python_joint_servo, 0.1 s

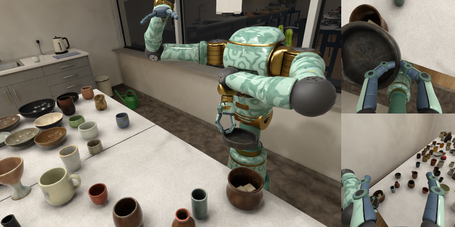R joints 91 51 -32 120 86 -72 120, 368 -101 503, 69 68 -24, 69 -72 -5, 83, tips 0 -50 96, 0 49 97. L joints 95 33 -96 139 -106 100 29, 286 74 158, 31 17 -93, 26 -96 -9, 1, tips 0 5 95, 0 -7 93. Torso joints 512. Camera 769 441 561, -53 -70 -48, -77 64 -9
right.servo_j([1.585, 0.894, -0.553, 2.086, 1.493, -1.248, 2.098])
right.gripper.move(0.083)
right.move_thumb(0.000, -0.050, 0.096)
right.move_index(0.000, 0.049, 0.097)
left.servo_j([1.655, 0.578, -1.671, 2.423, -1.856, 1.745, 0.504])
left.gripper.move(0.001)
left.move_thumb(0.000, 0.005, 0.095)
left.move_index(0.000, -0.007, 0.093)
torso.move(0.512)

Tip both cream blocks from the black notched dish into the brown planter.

right.servo_j([1.581, 0.897, -0.553, 2.089, 1.493, -1.246, 2.099])
left.servo_j([1.685, 0.518, -1.732, 2.405, -1.846, 1.756, 0.561])
left.gripper.move(0.000)
left.move_thumb(0.000, -0.024, 0.068)
left.move_index(0.000, 0.029, 0.045)
torso.move(0.513)
